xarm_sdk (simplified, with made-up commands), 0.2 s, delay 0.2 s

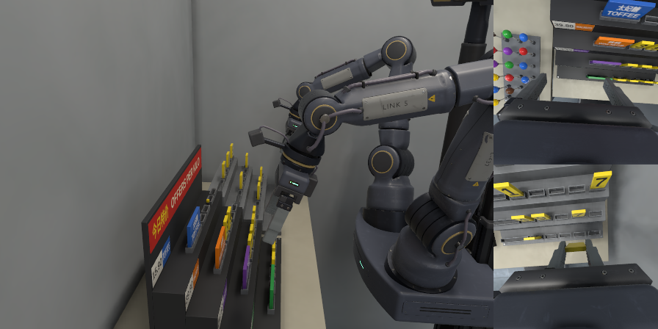R 393 -401 197, 34 -1 -94, -1 -100 1, 35. L 424 332 274, 34 0 -94, 0 -100 0, 107. Base. Camera 421 1008 620, 7 -94 -33, -100 -8 2
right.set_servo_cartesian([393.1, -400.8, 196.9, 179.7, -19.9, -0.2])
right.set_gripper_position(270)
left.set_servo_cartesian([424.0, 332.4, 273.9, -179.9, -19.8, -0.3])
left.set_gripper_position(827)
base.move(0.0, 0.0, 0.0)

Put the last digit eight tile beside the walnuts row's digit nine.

right.set_servo_cartesian([415.2, -305.0, 213.9, 180.0, -19.9, -0.2])
right.set_gripper_position(209)
left.set_servo_cartesian([424.0, 332.3, 274.0, -179.9, -19.8, -0.3])
base.move(-0.1, -0.2, 0.0)
